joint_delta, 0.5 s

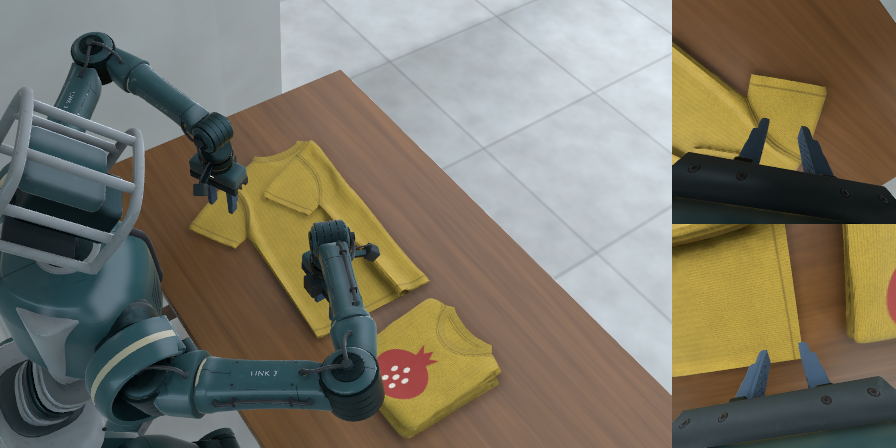R joints 108 43 -107 112 100 -81 66, 420 -165 862, 1 0 -100, 0 -100 0, 39. L joints 107 48 -103 122 -81 83 -81, 376 167 866, 2 0 -100, -44 90 0, 40. Torso joints 267. Base. Camera -72 -831 2132, 38 50 -78, 83 -56 4

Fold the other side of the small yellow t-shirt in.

R489527491551476512526500 L482513490581469481607500 B500500500
